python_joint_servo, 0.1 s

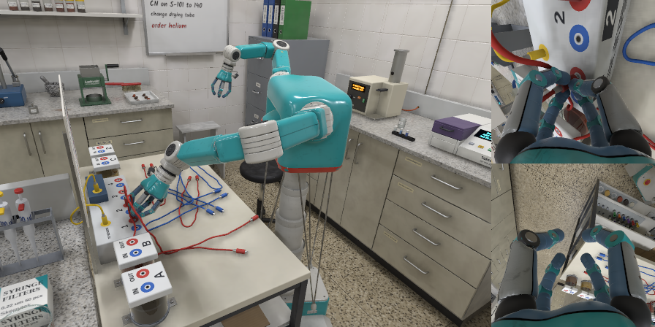R joints 74 120 -63 131 106 -72 -57, 330 -443 245, 29 0 -96, 1 100 0, 34, tips 0 -24 124, 24 0 123, 0 24 123, -24 0 123. L joints 80 70 -93 99 -132 58 -46, 592 400 94, 61 26 -75, -22 -86 -47, 3, tips 0 2 119, 14 0 121, 0 -15 121, -6 0 121. Torso joints 505. Base. Camera 366 1202 649, -10 -89 -44, -99 10 4
right.servo_j([1.290, 2.089, -1.097, 2.291, 1.845, -1.265, -1.000])
right.gripper.move(0.034)
right.move_thumb(0.000, -0.024, 0.124)
right.move_index(0.024, 0.000, 0.123)
right.move_middle(0.000, 0.024, 0.123)
right.move_ring(-0.024, 0.000, 0.123)
left.servo_j([1.388, 1.219, -1.627, 1.735, -2.304, 1.011, -0.798])
left.gripper.move(0.003)
left.move_thumb(0.000, 0.002, 0.119)
left.move_index(0.014, 0.000, 0.121)
left.move_middle(0.000, -0.015, 0.121)
left.move_ring(-0.006, 0.000, 0.121)
torso.move(0.505)
base.move(0.000, 0.000, 0.000)

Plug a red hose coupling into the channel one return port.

right.servo_j([1.290, 2.084, -1.095, 2.289, 1.844, -1.268, -0.998])
right.move_index(0.024, 0.000, 0.124)
right.move_ring(-0.024, 0.000, 0.124)
left.servo_j([1.372, 1.212, -1.626, 1.712, -2.284, 0.982, -0.808])
left.gripper.move(0.000)
left.move_thumb(0.000, -0.021, 0.098)
left.move_index(-0.020, 0.000, 0.090)
left.move_middle(0.000, 0.020, 0.090)
left.move_ring(0.030, 0.000, 0.083)
